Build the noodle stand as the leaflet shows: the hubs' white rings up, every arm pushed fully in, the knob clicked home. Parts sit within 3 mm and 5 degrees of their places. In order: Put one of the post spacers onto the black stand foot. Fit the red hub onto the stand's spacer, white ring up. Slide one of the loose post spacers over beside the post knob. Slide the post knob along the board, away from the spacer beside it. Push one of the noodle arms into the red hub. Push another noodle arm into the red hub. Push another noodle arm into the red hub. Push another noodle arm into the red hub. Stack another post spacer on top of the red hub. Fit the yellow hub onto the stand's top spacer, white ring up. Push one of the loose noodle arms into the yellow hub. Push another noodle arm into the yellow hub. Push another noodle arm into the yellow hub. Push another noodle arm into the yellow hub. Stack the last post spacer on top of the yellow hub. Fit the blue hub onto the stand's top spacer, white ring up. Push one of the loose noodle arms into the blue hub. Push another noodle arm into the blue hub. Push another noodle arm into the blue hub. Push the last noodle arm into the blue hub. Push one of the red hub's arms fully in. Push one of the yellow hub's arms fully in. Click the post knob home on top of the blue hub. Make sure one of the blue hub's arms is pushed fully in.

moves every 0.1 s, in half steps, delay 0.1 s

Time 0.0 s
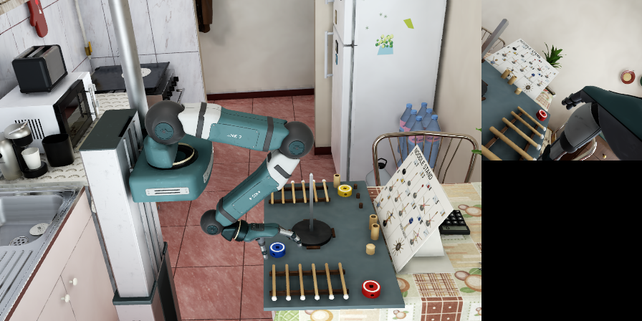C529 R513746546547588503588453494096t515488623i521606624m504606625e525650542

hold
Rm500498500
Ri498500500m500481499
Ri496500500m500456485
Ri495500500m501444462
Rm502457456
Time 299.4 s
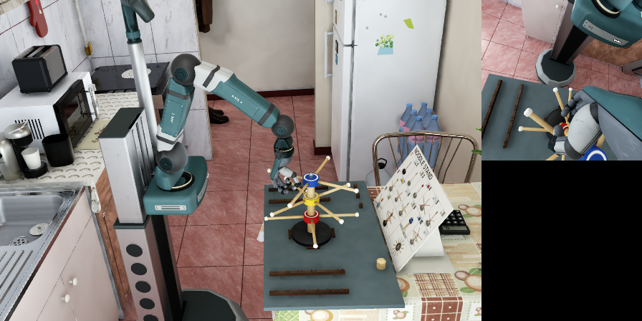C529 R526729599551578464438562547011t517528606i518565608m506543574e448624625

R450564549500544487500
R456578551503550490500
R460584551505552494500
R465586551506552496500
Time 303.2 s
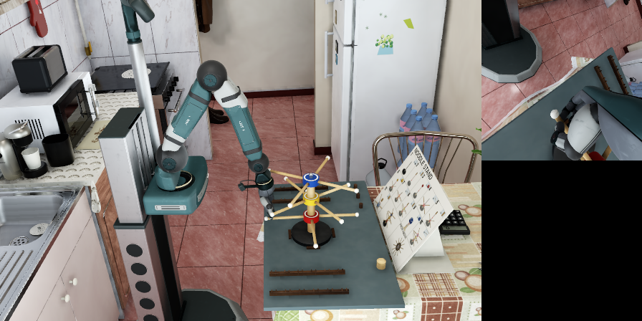C529 R509773618525576439502562578000t518535606i519555608m507543568e467632630

R499500502m500500497
R500500504
R500500504500502500500
R500498504m500501498
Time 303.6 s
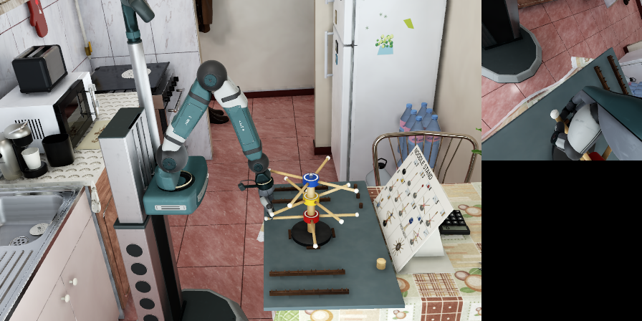C529 R509773619525576440502562578000t518535606i519555608m507543565e467632630

hold
R499500502500500500500
hold
hold
hold
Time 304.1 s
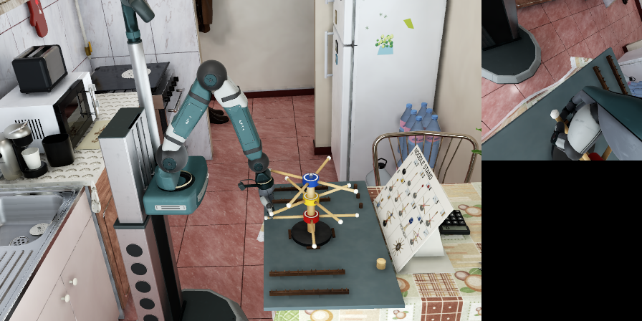C529 R509773619524576440502562579000t518535606i519555608m507544563e467632630

Rt500503499i500497499
Rt500499500i500499500
Rt500498500i500502500
Rt500495501i500504499
Rt500492500i499511499m500499503
Rm500500506
Rt500498500m500500506
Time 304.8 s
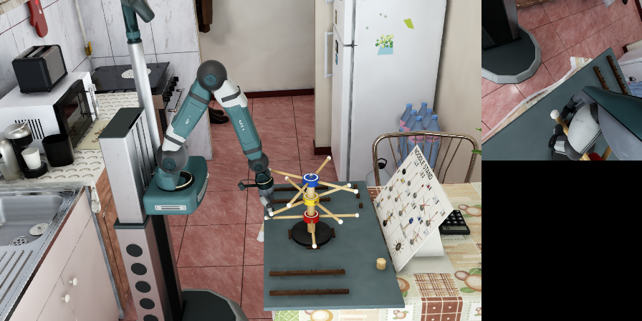C529 R509773619524576440502562579010t517528606i518562607m507544565e467632630

Ri499502500m500500506
Rt500502500m500500505
Rm500500504
hold
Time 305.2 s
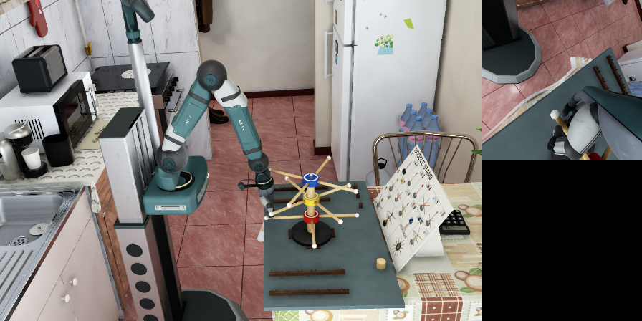C529 R509773619524576440502562579012t517528607i517566607m507544571e467632630

hold
R495492504500498500500m500500501
R486478513500496500500
R482464513500500500500
R486456502503514499500
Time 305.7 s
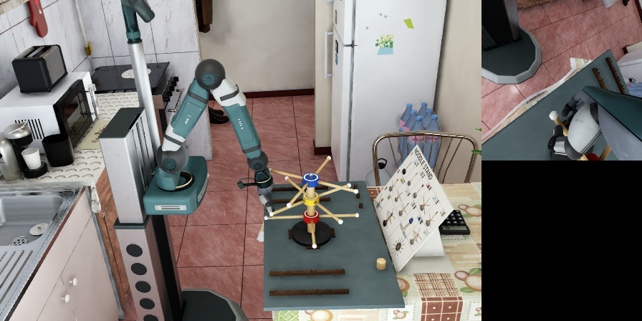C529 R508771621525576440501562579011t517528606i517566607m507544574e464631631

R493446483505534498500
R498434461508554497500
R500426444511568497500
R501424437511576497500
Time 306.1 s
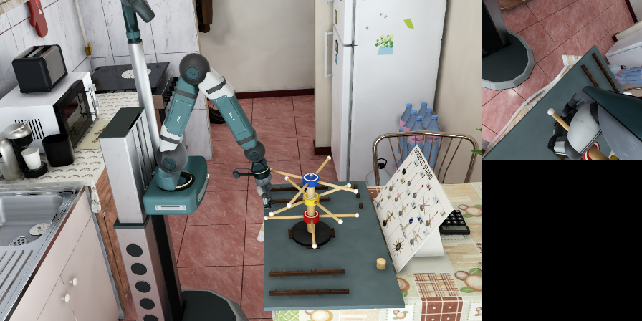C529 R506759618512578439520559579011t517528606i517566607m507544574e452625630

R502422436512578495500
R500420435512576495500
R500424435512576495500
R503428437512576495500
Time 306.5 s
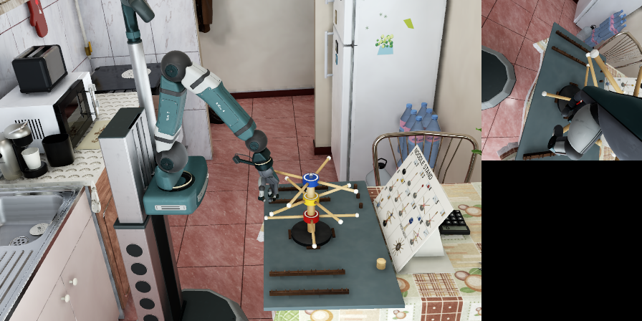C529 R505743606483583447561551560011t517528606i517566607m507544574e438622628

R508436441512574495500
R511444447513574496500
R517456455513576496500
R522464462515576497500
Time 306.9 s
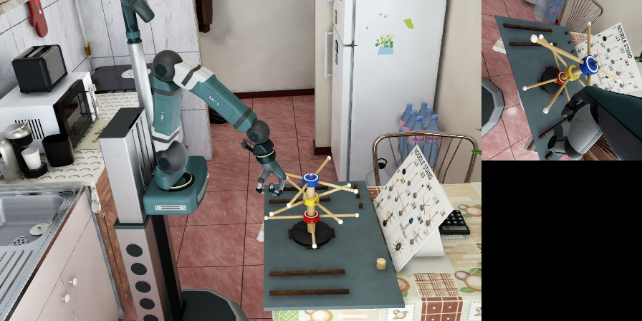C529 R506729595463588471587544523011t517528606i517566607m507544574e433621628

R527472469515576497500
R530480477515574497500
R535488484517574498500
R539496489516574499500
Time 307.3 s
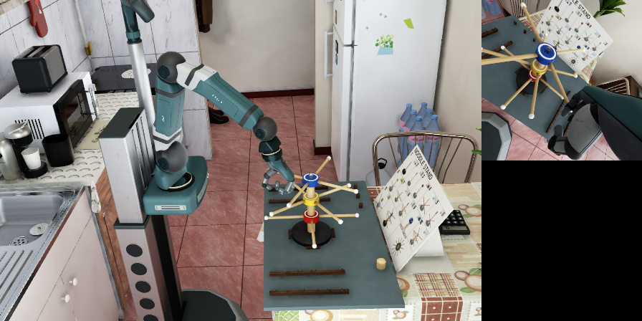C529 R512723590458591505588542478011t517528606i517566607m507544574e437622625

R542502492516576499500
R543504495515576501500
R543504500515574501500
R543508500513576500500
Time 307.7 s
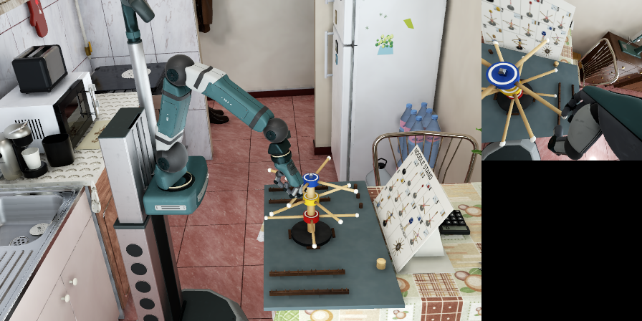C529 R521723590469588536564547440011t517528606i517566607m507544574e445624621

R543514500512576502500
R543518500512576502500
R546524499511576501500
R547528500508576502500
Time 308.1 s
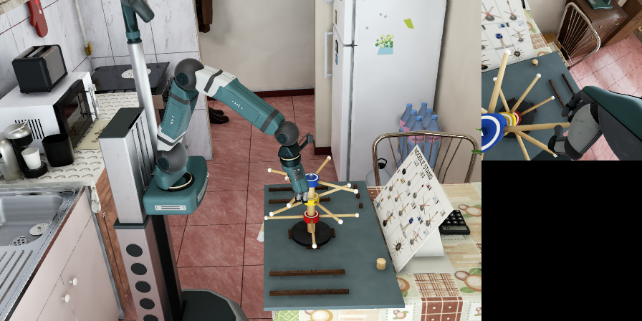C529 R531725591494583555523555420011t517528606i517566607m507544574e452627618

R546534501508578502500
R546538501507578504500
R546544501507576504500
R548546502505576503500
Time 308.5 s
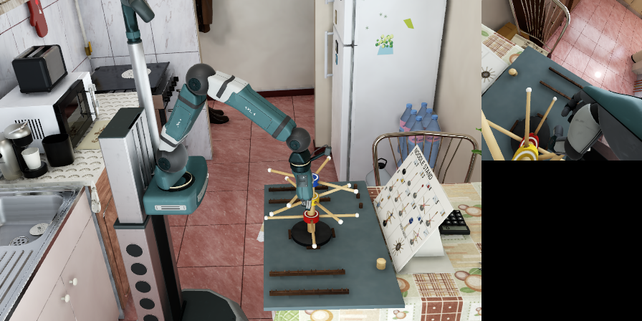C529 R542732591524580555477560423011t517528606i517566607m507544574e461631616

R549548505505576503500
R547546504503572504500
R538544504503558504500
R526540502501540503500
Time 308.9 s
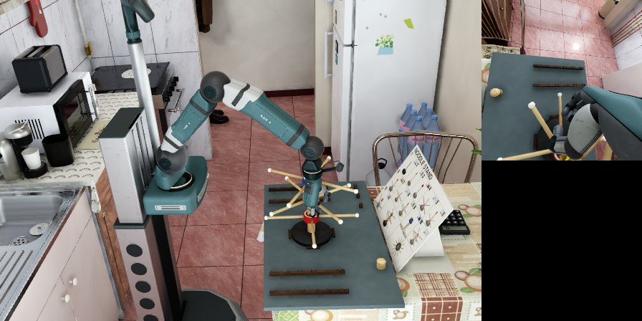C529 R553742591547579538439561449011t517528606i517566607m507544574e472638615

R513528500500524500500
R504512500
R500502500500502500500
hold
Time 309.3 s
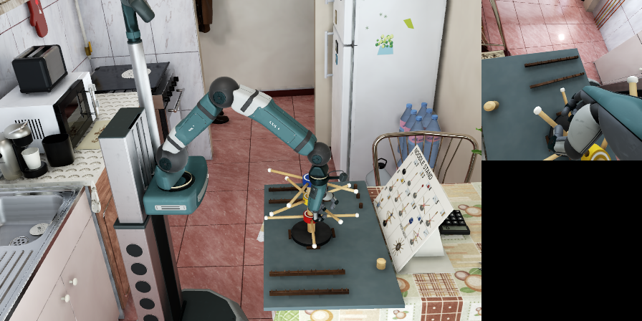C529 R557748591553580528430560463011t517528606i517566607m507544574e477641614

hold
hold
R505510503500498500500
R512522506
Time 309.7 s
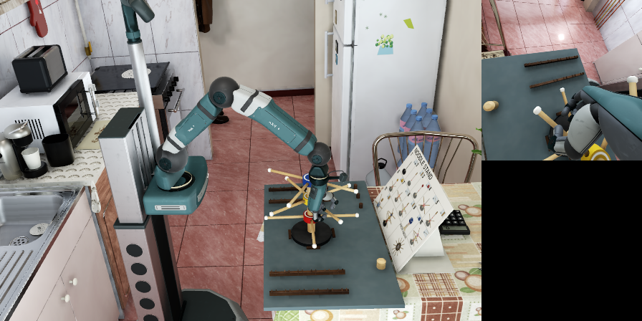C529 R557748591553580528429560463011t517528606i517566607m507544574e477642614

R517526506500498500500
R515522506500498500500
R507512504500498500500
hold
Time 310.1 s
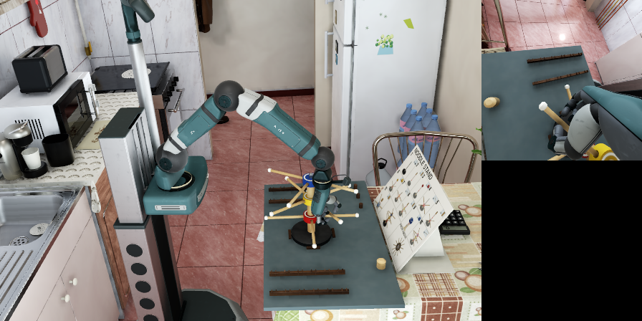C529 R560753593552580529430560461011t517528606i517566607m507544574e480645614

R499500502
Rt500505500i500495500
R500500500
Rt500504500
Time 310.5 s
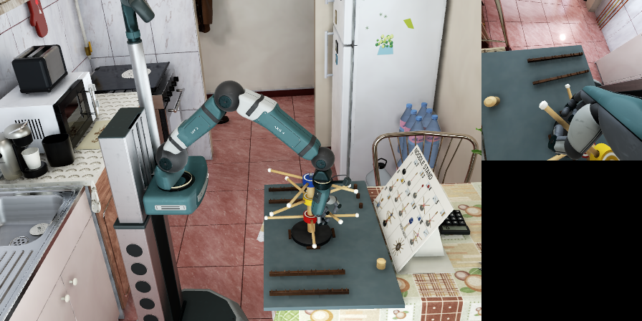C529 R560753593552580529430560461008t517530606i518564608m507544574e481645614

Rt500502500i500495500
Ri500495500
Rt500501500
Rt500502500i500495500
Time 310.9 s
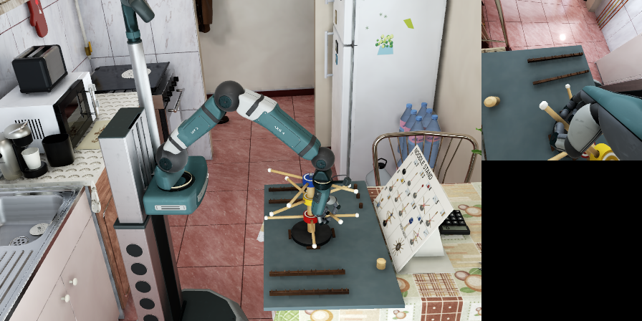C529 R560753593552580529430560461002t517534606i518558608m507544574e481645614

Rt500503500i500495500
Rt500499500i500499500
Rt501508495i502493495m500500499
Rt502516490i503486489m500500497
Rt503522485i504481485
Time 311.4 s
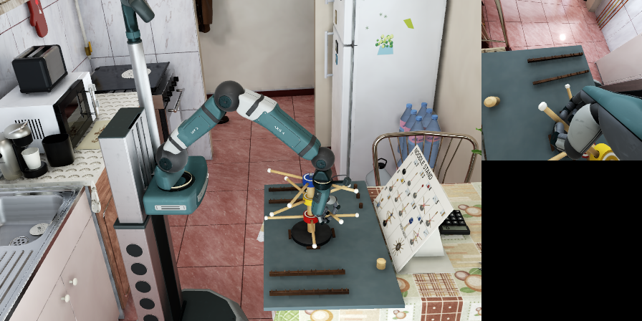C529 R560753593552580529430560461000t517534606i519555608m507544574e481645614

Rt503520487m500500497
Rt503521487i504480486m500500497
Rm500500497
Ri504480485m500500497
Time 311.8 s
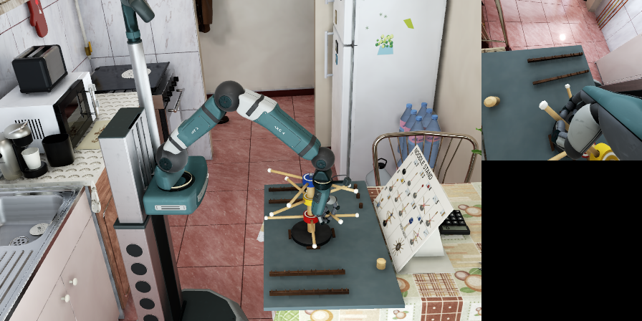C529 R560753593552580529430560461000t518537605i519555607m507544570e481645614

Rm500500497
R495500497500506500500
R488500496500510500500i505480484m500500497
R485498494500514500500
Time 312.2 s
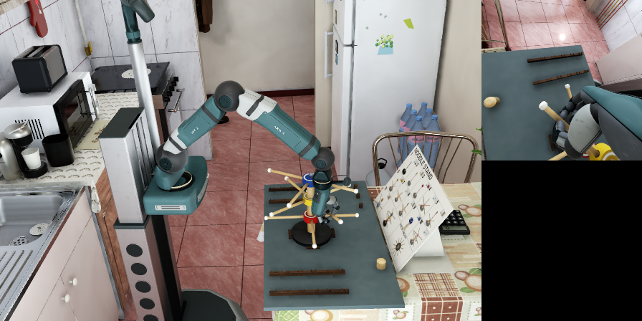C529 R560753593553580528429560462000t517537605i519555608m507544567e481645614

R485498494500514500500
R488498498500512500500m500501498
R491500500500508500500
R496500500500504500500
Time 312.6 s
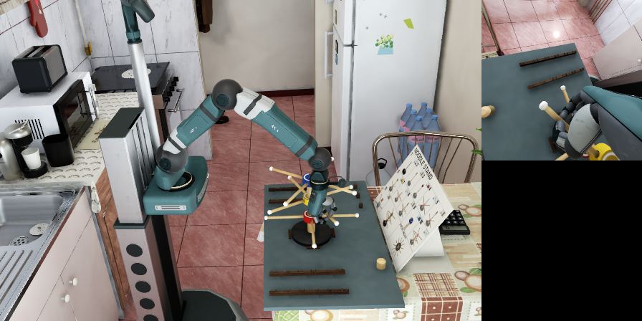C529 R557753591555580523426560469000t517537605i519555608m507544564e479643614

hold
R503500504500496500500
R507500504500490500500
R509500505500488500500
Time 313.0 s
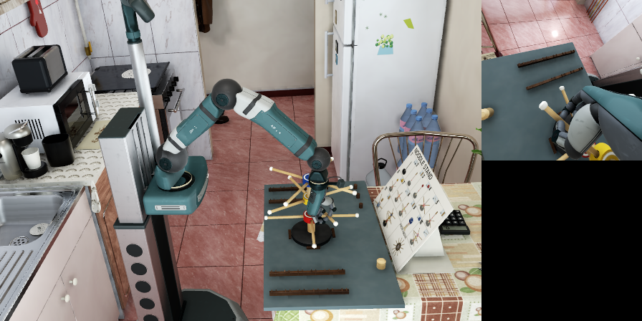C529 R557753591556580523426560470000t517537605i519555608m507545563e479643614

R511500505500488500500
R507500504500492500500
R505498503500494500500
hold
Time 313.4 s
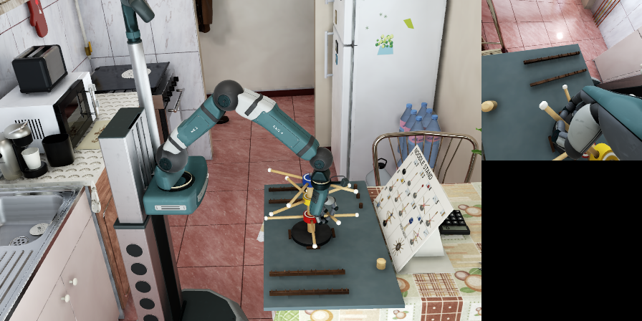C529 R559753592554580527428560465000t518537605i519555608m507545563e480644614

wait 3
R500500500
hold
hold
R498496499t503519488i504481485
R497494496500502500500t502513493i503486491
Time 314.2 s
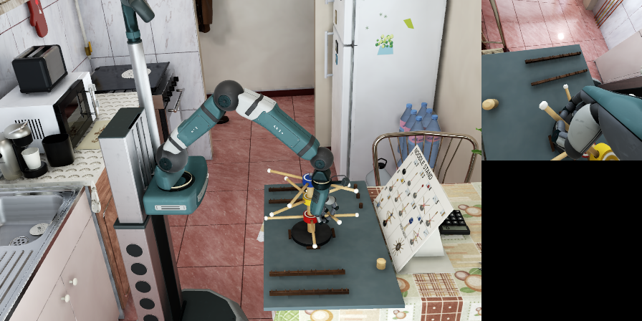C529 R560753592553580528429560463000t517537605i519555608m507545563e480645614

Rt501505498i501495497
R498498499t500499500i500501500
Rt500497500i499503500
Rt500495501i499505499
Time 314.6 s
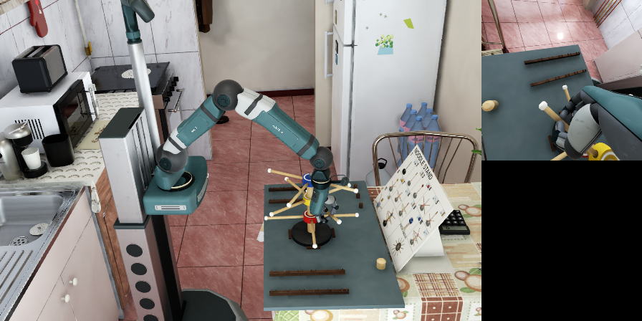C529 R559752592554580527429560464000t517536606i519556608m507545563e480644614

Rt500490500i499511499m500499505
Rt500493502i499508500m500498507
Rt500497500m500498508
Rm499500506
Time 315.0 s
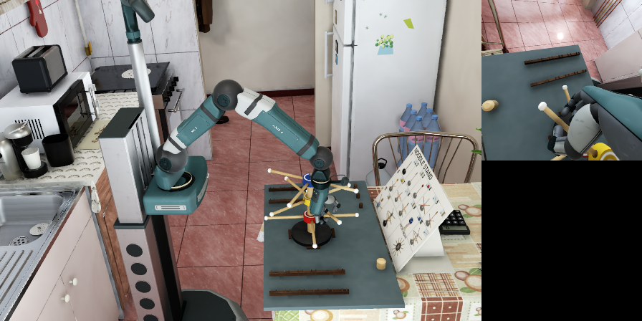C529 R559752592554580527429560464012t517527607i518566608m507543568e480644614

Rm499501504
hold
Rm500500502
R498498499t499494500i499506500
R489484495500502500500t498489502i499510500
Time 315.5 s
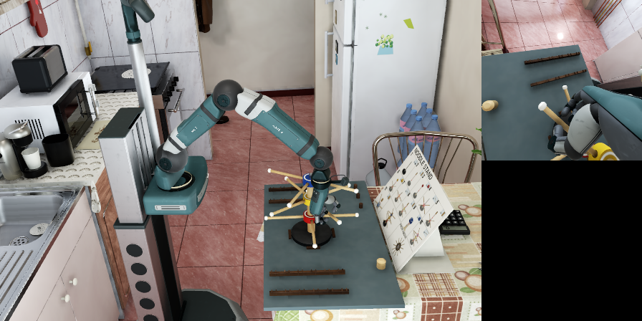C529 R559752592554580527429560464011t517528606i517566608m506544573e480644614

R481472488
R490474475499492497500t499494500
R509488460498478495500
R537508441496458491500
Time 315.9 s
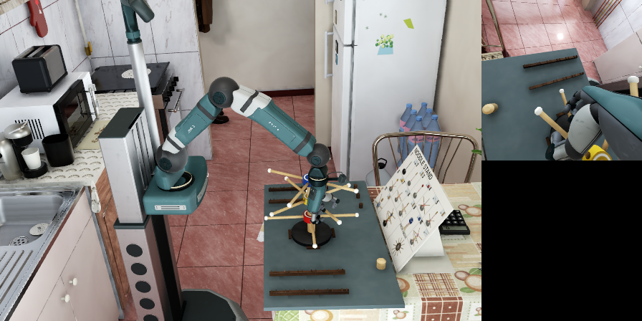C529 R557748589554579528430561463026t516518608i516575608m506543574e477642613

R559522425490440488500
R565530426487430486500
R562534435484428487500
R557536451482428486500
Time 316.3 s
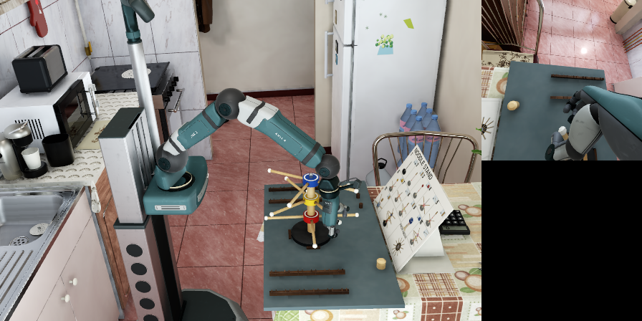C529 R567751576545578543454562436027t516518607i516576608m506543574e483650606

R553538462478426486500
R549540471475426487500
R545540478474428489500
R543542486471430490500
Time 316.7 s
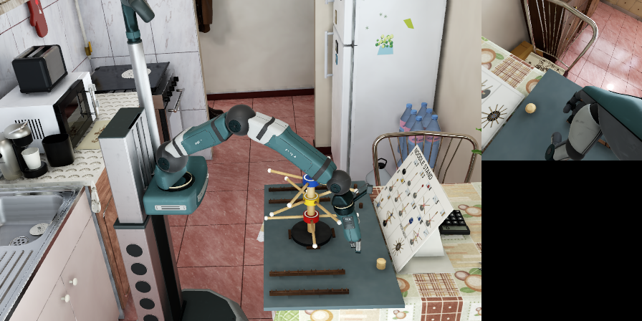C529 R578759568526582551500553415027t516518607i516576608m506543574e489662600

R543542491469430491500
R541540494468430492500
R539536495465432493500
R536532496463432492500
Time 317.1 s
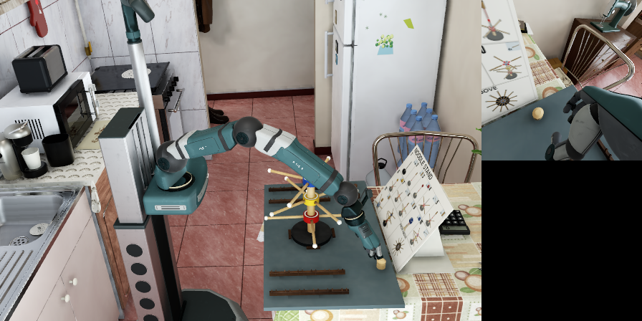C529 R586768565507591542547534419027t516518607i516576608m506543574e494671599

R535528498463432494500
R532522499462434496500
R527514500459436497500
R521506502459438497500
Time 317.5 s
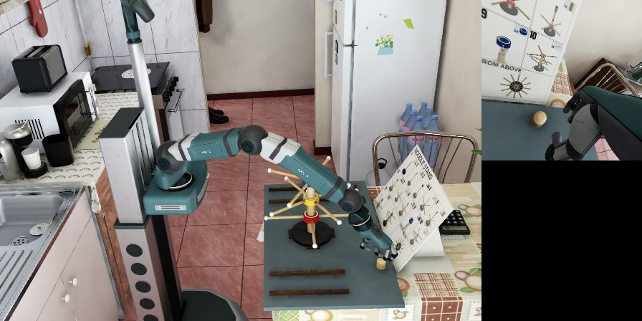C529 R593775564495599516583513445027t516518607i516576608m506543574e497678599

R518504505461446498500
R514512507471460499500
R509518509482474500500
R504514506491486500500
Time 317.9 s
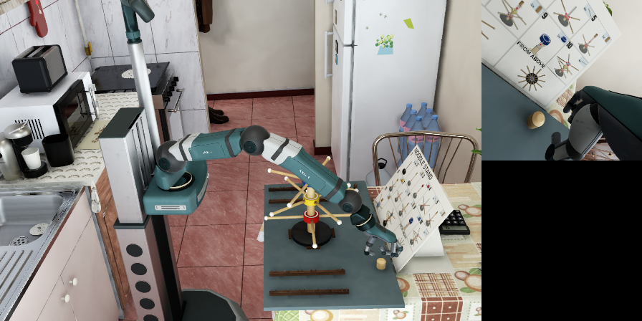C529 R597776563496599487598501479027t516518607i516576608m506543574e499680601

hold
hold
hold
hold
R501514507
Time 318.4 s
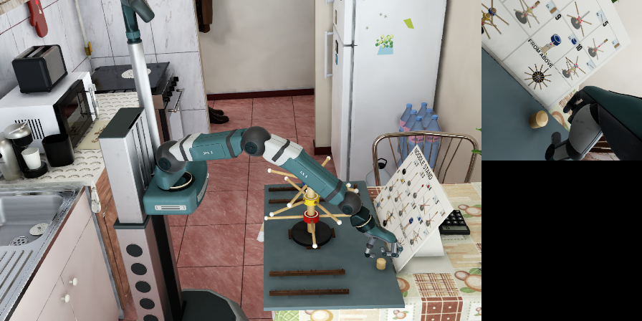C529 R597778564497598483599500485027t516518607i516576608m506543574e499680602

R502530514500498500500
R502542519
R500542518500498500500
R501536516500498500500
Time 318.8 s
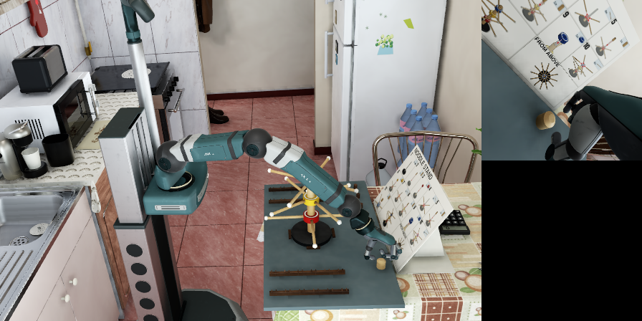C529 R597784566497598483599500486027t516518607i516576608m506543574e500683602

R503530513500498500500t501505500i500495500
R503516508
Ri501495500
Ri501495500
